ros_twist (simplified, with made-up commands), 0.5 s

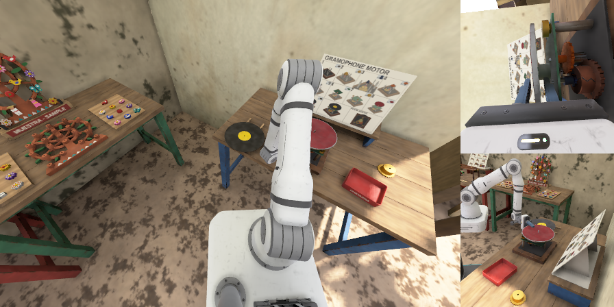R 511 -253 144, 45 -90 -1, 0 1 -100, 26. Base. Camera -3 147 741, 58 -2 -81, -4 -100 0

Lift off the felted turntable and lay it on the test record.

twist: {linear: {x: 0.001, y: -0.002, z: -0.001}, angular: {x: 0.00, y: 0.00, z: 0.01}}
gripper: {position: 0.000}
cmd_vel: {linear: {x: 0.000, y: 0.000}, angular: {z: 0.000}}
